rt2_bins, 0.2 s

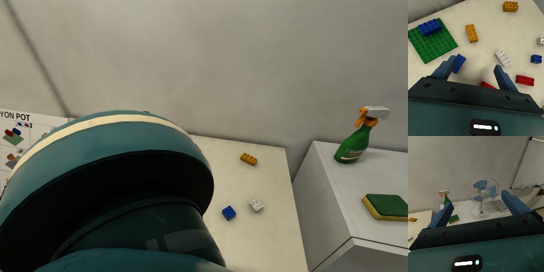R 456 -237 1253, 89 45 -7, 45 -84 30, 110. L 157 553 850, 66 4 -75, 7 -100 0, 87. Base. Head 62 38. Camera 70 76 1287, 37 70 -61, 88 -47 0

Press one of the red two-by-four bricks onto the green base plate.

0 128 128 128 128 128 128 0 113 104 123 128 128 100 53 128 128 128 128 128
